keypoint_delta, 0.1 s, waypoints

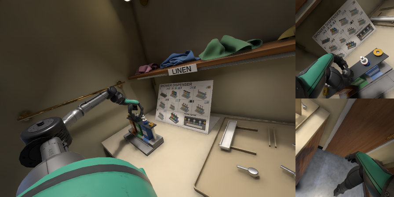R 372 345 -166, 0 100 0, 91 0 41, 96, tips 15 -12 123, 21 106 124, 4 106 125, -13 107 122, -28 104 102. L -143 277 649, 1 100 1, -83 1 -56, 33, tips 17 -21 125, 24 -69 125, 6 -70 125, -11 -43 56, -23 -41 51. Base. Head 67 9. Camera 439, -8 27 96, 96 27 0

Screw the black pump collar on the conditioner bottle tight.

R501500500499501501500501499 L501502499525499470477500527t498502500i500494500m500496500r500503508l501502505 B500500501 E497502
